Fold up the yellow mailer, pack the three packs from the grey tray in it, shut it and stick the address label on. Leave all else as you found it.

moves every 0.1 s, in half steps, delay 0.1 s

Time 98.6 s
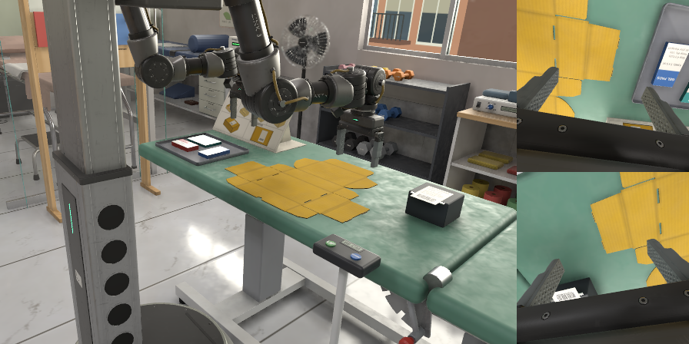C521 R570603530500600500437500578110e507553487 L490602618500600500437500578110e422555581

hold
B500500498
B500500493
B500500484
B500500476
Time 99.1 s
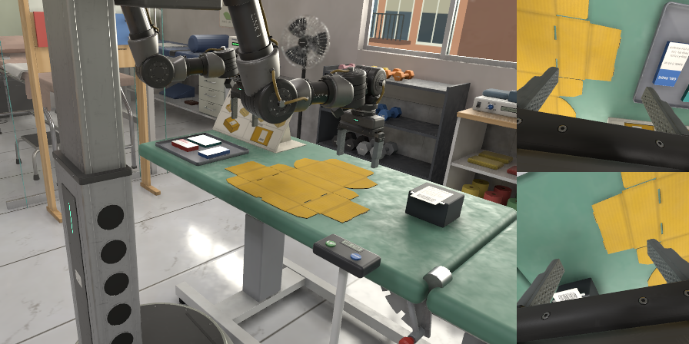C521 R571603529500600500438500579110e506553487 L491603618500600500438500579110e422555581

B501500468
R500500496 B501500461
L503500499 B501500453
B500500447
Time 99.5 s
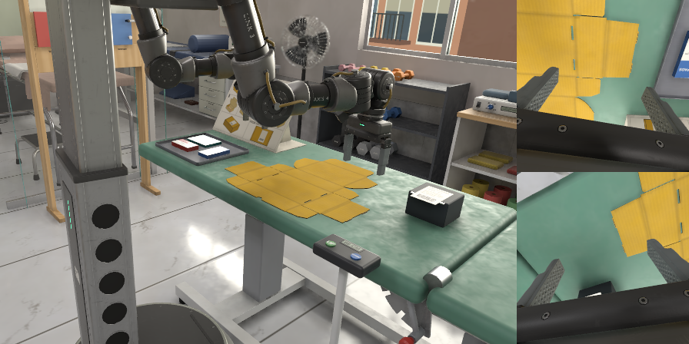C521 R572603514500600500446500584110e505553480 L502603611500600500446500584110e429555581

L501498498 B501500440
B501500435
B501500431
L501500498 B501500425
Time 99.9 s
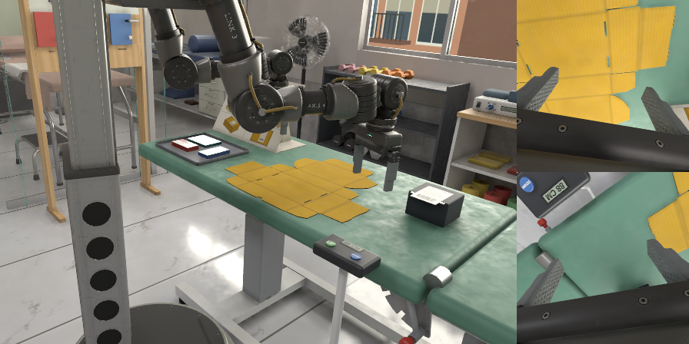C521 R571603489500600500462500592110e499553468 L519602596500600500462500592110e442555580

B501500421
R498500498 B501500417
B501500417
L500500500 B501500413
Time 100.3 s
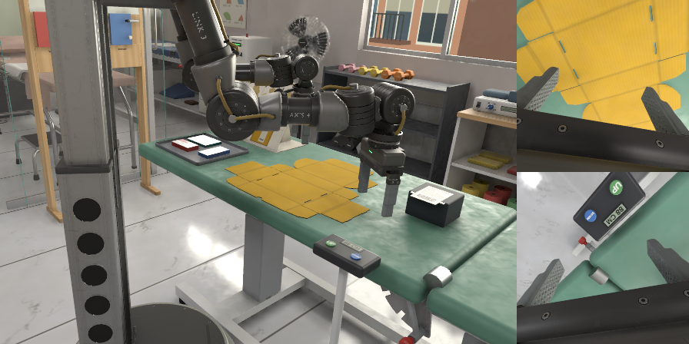C521 R564603457500600500484500599110e489553453 L537602573500600500484500599110e458555575

B501500413
B501500412
B501500412
B501500414
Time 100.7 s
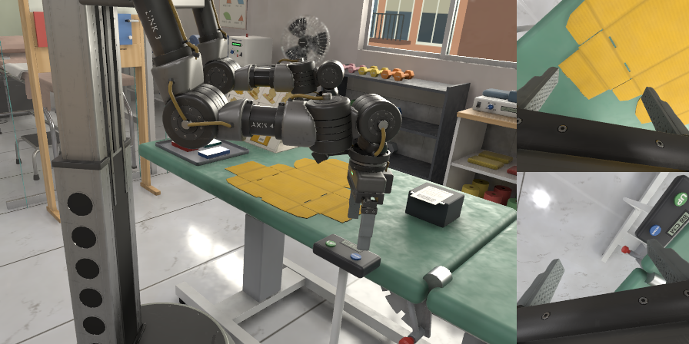C521 R547603424500600500509500600110e473553439 L551603543500600500509500600110e474555566

B502500416
B502500417
B501500421
B501500425
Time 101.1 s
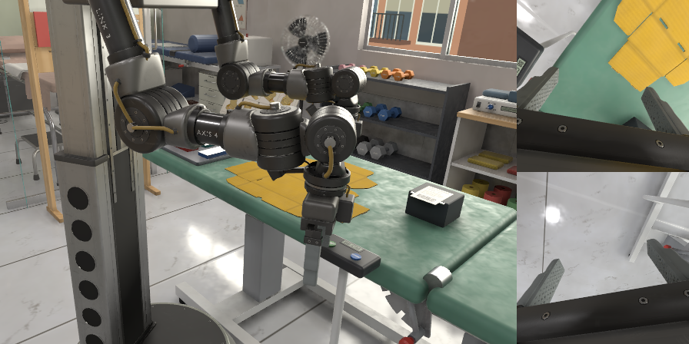C521 R524603398500600500533500594110e456553430 L556602513500600500533500594110e488555552

B501500430
R500498500 B501500437
B501500442
L499500503 B501500448
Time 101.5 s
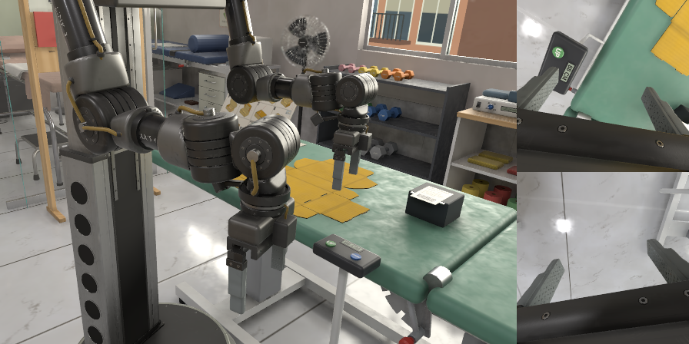C521 R501603381500600500551500586110e440553426 L555602487500600500551500586110e496555539

R501500502 B500500454
R501500502 B500500462
B500500469
L501500501 B501500477
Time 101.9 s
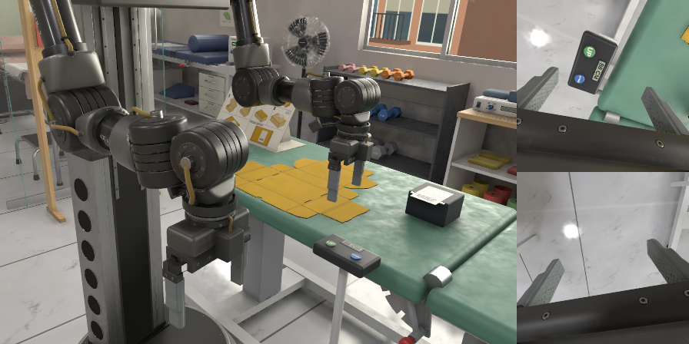C521 R485603373500600500561500579110e429553425 L551602472500600500561500579110e500555530

R503500500 B501500485
R504500501 L503500503 B501500493
B507500499
B519500500
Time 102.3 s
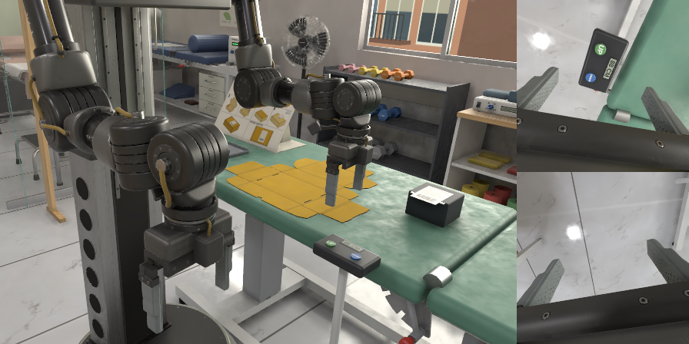C521 R480603371500600500564500577110e425553425 L551602467500600500564500577110e501555526

B531500500
B533500500
B523500500
B509500501
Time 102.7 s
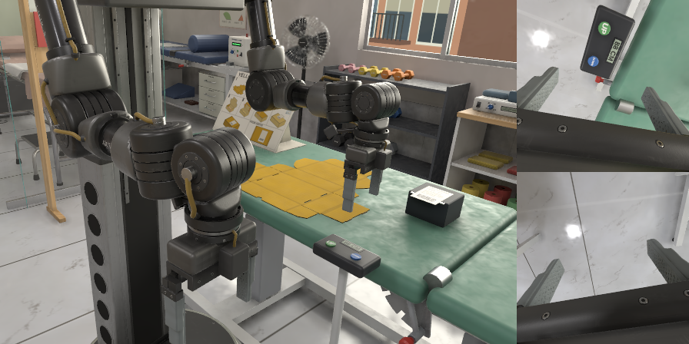C521 R490603363500600500564500577110e433553418 L560603459500600500564500577110e509555520

B501500506
B499500514
B499500523
B500500531
